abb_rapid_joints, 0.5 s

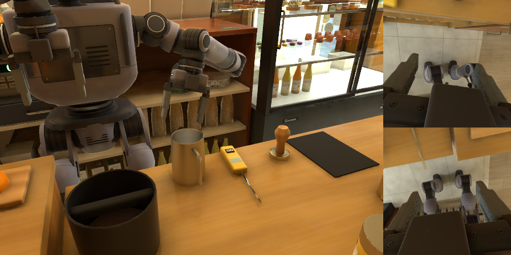R joints 113 16 -92 86 -69 96 -109, 432 -52 1026, 0 0 -100, 0 -100 0, 94. L joints 31 60 -22 134 78 -93 49, 360 241 892, 24 -31 -92, -13 -95 28, 94. Torso joints 304. Camera 1041 24 1221, -84 30 -46, 35 94 -3
T_ROB_R: MoveAbsJ [112.7,16.3,-91.5,85.9,-68.6,96.3,-109.5], vmax, fine, tool0;
T_ROB_R: g_MoveTo 94.0;
T_ROB_L: MoveAbsJ [30.9,60.5,-21.9,133.9,78.2,-93.1,49.3], vmax, fine, tool0;
T_ROB_L: g_MoveTo 94.0;
Set_torso [304.0];

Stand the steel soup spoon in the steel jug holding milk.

T_ROB_L: MoveAbsJ [43.4,36.1,-47.1,135.1,46.3,-102.9,66.4], vmax, fine, tool0;
T_ROB_L: g_MoveTo 50.9;
